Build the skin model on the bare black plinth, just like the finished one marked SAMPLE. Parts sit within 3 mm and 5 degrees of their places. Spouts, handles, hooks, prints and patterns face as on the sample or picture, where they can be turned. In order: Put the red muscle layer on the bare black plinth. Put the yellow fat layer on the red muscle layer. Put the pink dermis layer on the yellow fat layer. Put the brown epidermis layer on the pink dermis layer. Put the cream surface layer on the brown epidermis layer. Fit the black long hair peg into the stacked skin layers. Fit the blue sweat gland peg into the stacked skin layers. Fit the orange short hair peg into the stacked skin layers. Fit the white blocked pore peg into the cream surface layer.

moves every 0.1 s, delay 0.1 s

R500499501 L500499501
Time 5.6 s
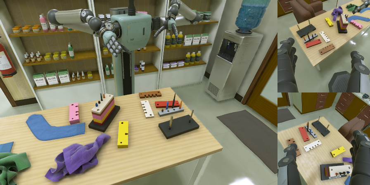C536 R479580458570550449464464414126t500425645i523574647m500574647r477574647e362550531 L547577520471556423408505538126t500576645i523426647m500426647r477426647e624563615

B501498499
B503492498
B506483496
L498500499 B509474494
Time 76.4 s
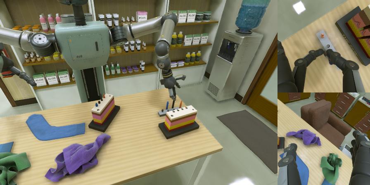C536 R379580372560550438449464422126t500425645i523574647m500574647r477574647e277550465 L556645439536592488468500405004t500514645i523402633m500492647r477400632e549549512

Lt500494497i500499500m500511494r500501501
Lt500492496i500503502m500513493r500505504
Li500505504m500512494r500506505
Lt500491497i500506505m500512495r500507505
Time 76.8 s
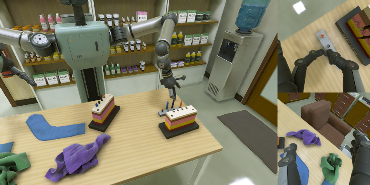C536 R379580372560550438449464422126t500425645i523574647m500574647r477574647e277550465 L556645439536592488468500405002t500514644i523405635m500494646r477405635e549549512

L499494501i500507505r500506504
L499485501i500505503
L500473498500503499500t500492497i500503502m500513494r500505503
L501462494500508499500i500504502r500506503
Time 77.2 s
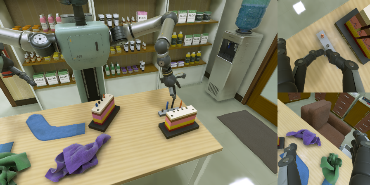C536 R379580372560550438449464422126t500425645i523574647m500574647r477574647e277550465 L556639438537592487466500406002t500513645i523411640m500493647r477411640e548547513

L502457485500512500500i500505503
L504457475500516500500r500505503
L505462467500518499500i500504502r500505503e491483490
L506468464500517499500e490483485
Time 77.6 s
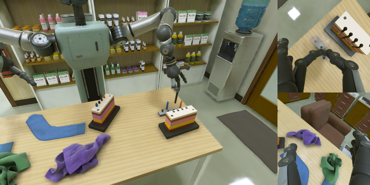C536 R379580372560550438449464422126t500425645i523574647m500574647r477574647e277550465 L557621427533592479446500416002t500513645i523416643m500493647r477418643e546541513

L506471463499517499500
L505473461499518499500i500503501r500501500
L505479465499517499500
L505487471499515499500
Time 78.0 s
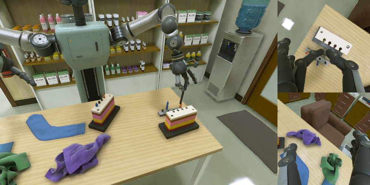C536 R379580372560550438449464422126t500425645i523574647m500574647r477574647e277550465 L559610411527592471426501432002t500513645i523420644m500493647r477421645e542536505

L504495479499511499500i500502501r500502500
L502503488499507499500
L501506496500504499500
hold
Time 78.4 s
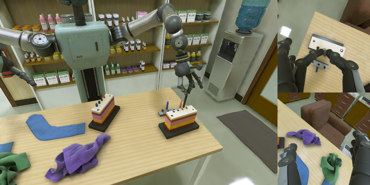C536 R379580372560550438449464422126t500425645i523574647m500574647r477574647e277550465 L560610404525591467418501442002t500513645i523422645m500493647r477423645e541537501

hold
L499499501499500500500
hold
hold
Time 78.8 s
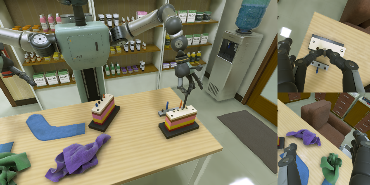C536 R379580372560550438449464422126t500425645i523574647m500574647r477574647e277550465 L560610404525591467418501443002t500513645i523422645m500493647r477423645e541537501

L498503504502500499500
L496506506503500498500
L497507504
L499507502
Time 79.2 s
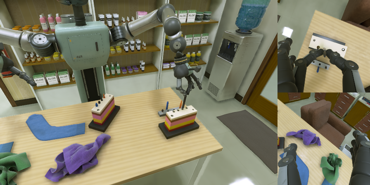C536 R379580372560550438449464422126t500425645i523574647m500574647r477574647e277550465 L559613405526591469418504443002t500513645i523422645m500493647r477423645e541537501

L500508502
L500508502
L500511501e505511497
L500516501e506514496
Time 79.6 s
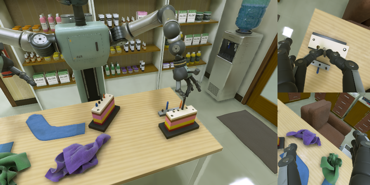C536 R379580372560550438449464422126t500425645i523574647m500574647r477574647e277550465 L559617405526591469418504443002t500513645i523422645m500493647r477423645e542540500

L500519501
L500519501
L500520501
L500520501e504513496
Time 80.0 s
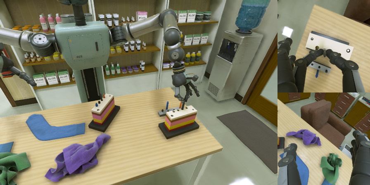C536 R379580372560550438449464422126t500425645i523574647m500574647r477574647e277550465 L559626405526591469418504443002t500513645i523422645m500493647r477423645e544544499

L500519501e505516497
L500518501e504514496
L500514501e502508497
L499509501e501505498
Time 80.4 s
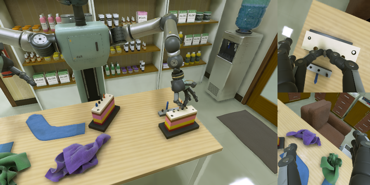C536 R379580372560550438449464422126t500425645i523574647m500574647r477574647e277550465 L559634405526591469418504443002t500513645i523422645m500493647r477423645e546550499

Le501504498
hold
hold
hold
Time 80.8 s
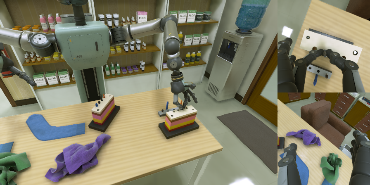C536 R379580372560550438449464422126t500425645i523574647m500574647r477574647e277550465 L559635405526591469418504443002t500513645i523422645m500493647r477423645e546551499

Lt500494498m500510496
Lt500498499m500504498
Lt500501500m500499500
hold
L500500501t500501500m500499500
Lt500501500
Lt500503500i500497499m500497500r500497499
Lt500508500i500490495m500490500r500490495
Lt500510500i500486492m500488500r500486493
